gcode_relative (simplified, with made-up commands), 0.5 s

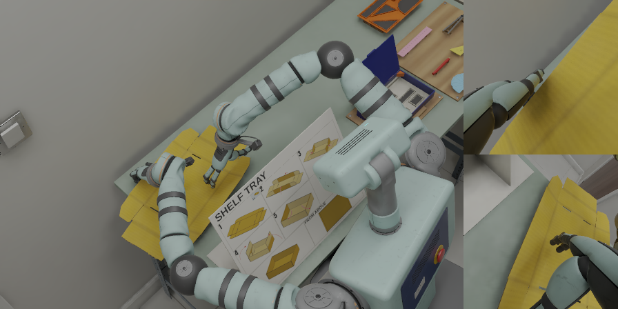R 534 -39 912, -11 -39 -92, 30 86 -40, 81, tips 13 -31 89, 18 110 90, -1 111 92. L 712 107 853, 0 6 -100, -100 -2 0, 0, tips 54 -80 67, 19 -67 88, 4 -70 94. Base. Camera -54 661 2340, 36 -43 -83, -82 -57 -6

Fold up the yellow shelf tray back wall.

T1 G91 G1 X45.8 Y-2.4 Z-23.4 A-2.6 B-1.4 C-17.0 S80.6
T2 G91 G1 X0.0 Y0.0 Z-0.7
